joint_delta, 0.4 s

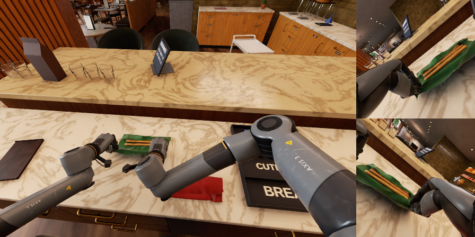R joints 75 16 -107 105 16 -90 124, 464 130 75, 29 0 -96, 96 2 29, 0, tips 16 39 124, 24 51 125, 6 51 125, -13 48 121. L joints -23 67 -19 122 -3 -33 67, 474 345 58, 26 1 -97, -97 0 -26, 0, tips 15 -38 124, 24 -48 124, 6 -50 125, -13 -48 121. Torso joints 808. Base. Head 6 46. Camera 130 8 644, 69 7 -72, 10 -100 0

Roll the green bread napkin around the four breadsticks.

R512522524501521525475501t504527488i499484493m500492496r499501500 L539534485500539487508500t507468486i499516493m500511494r499499500 T501 B500500500
